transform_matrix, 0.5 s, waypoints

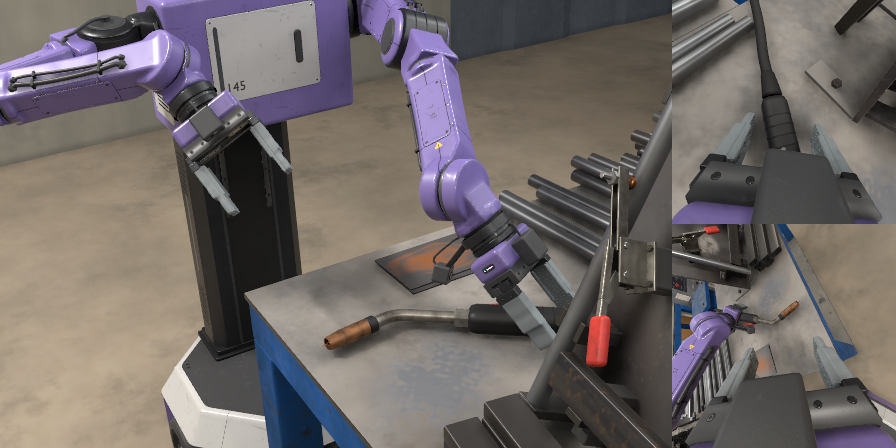R 489 -175 179, 68 27 -68, -17 -84 -51, 80. L 770 101 22, 62 31 -72, 50 -87 5, 80. Camera 1442 -517 633, -80 38 -46, 46 89 -7
right matrix: 0.710 -0.167 0.684 0.489 -0.461 -0.844 0.272 -0.175 0.532 -0.509 -0.676 0.179; gripper: 0.080
left matrix: 0.609 0.497 0.618 0.770 0.388 -0.866 0.315 0.101 0.692 0.048 -0.720 0.022; gripper: 0.080

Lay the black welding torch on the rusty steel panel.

right matrix: 0.710 -0.167 0.685 0.489 -0.461 -0.844 0.273 -0.175 0.533 -0.509 -0.676 0.179
left matrix: 0.608 0.497 0.619 0.771 0.388 -0.866 0.315 0.101 0.692 0.049 -0.720 0.021; gripper: 0.022
